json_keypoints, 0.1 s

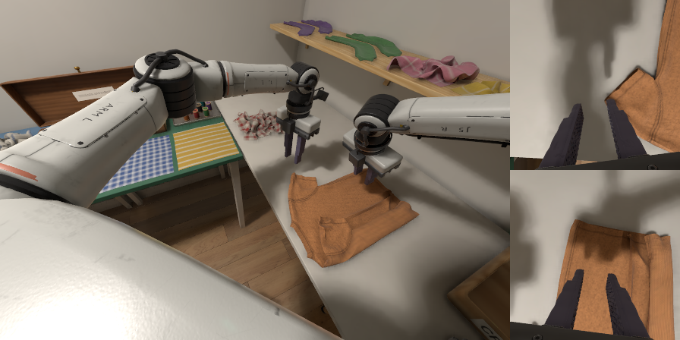R 582 -143 869, 31 -31 -90, -68 -73 1, 33. L 588 83 856, 0 -8 -100, -47 -88 7, 35. Base. Head 24 49. Camera 141 31 1281, 60 27 -76, 41 -91 0
{"right": {"points": [544.5, -105.9, 976.8, 599.8, -123.1, 868.4, 563.5, -162.0, 869.1]}, "left": {"points": [588.8, 93.3, 975.3, 575.5, 59.2, 857.7, 601.4, 107.6, 853.7]}, "base": [0.0, 0.0, 0.000], "head": [0.418, 0.860]}

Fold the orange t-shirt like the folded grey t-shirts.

{"right": {"points": [569.2, -113.6, 971.7, 627.0, -133.3, 865.0, 591.1, -172.5, 866.0]}, "left": {"points": [584.0, 85.1, 967.4, 568.7, 53.4, 849.4, 596.3, 101.0, 846.0]}}
